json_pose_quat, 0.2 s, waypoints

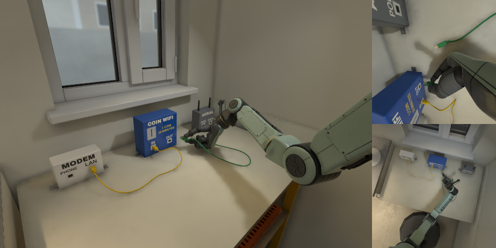R 740 10 61, 53 82 -22, 2 -27 -96, 1, tips 19 41 148, 22 68 150, 8 54 75, -14 51 67. Base. Camera 102 434 472, 77 -49 -40, -53 -85 3
{"arm": {"position": [0.740, 0.010, 0.061], "rotation": [0.582, -0.764, 0.161, -0.225], "gripper": 0.001, "thumb": [0.019, 0.041, 0.148], "index": [0.022, 0.068, 0.150], "middle": [0.008, 0.054, 0.075], "ring": [-0.014, 0.051, 0.067]}, "base": [0.000, 0.000, 0.000]}

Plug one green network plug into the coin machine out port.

{"arm": {"position": [0.731, 0.030, 0.057], "rotation": [0.611, -0.733, 0.221, -0.201], "gripper": 0.000, "thumb": [0.021, 0.047, 0.146], "index": [0.022, 0.061, 0.148], "middle": [0.008, 0.053, 0.076], "ring": [-0.013, 0.051, 0.068]}}
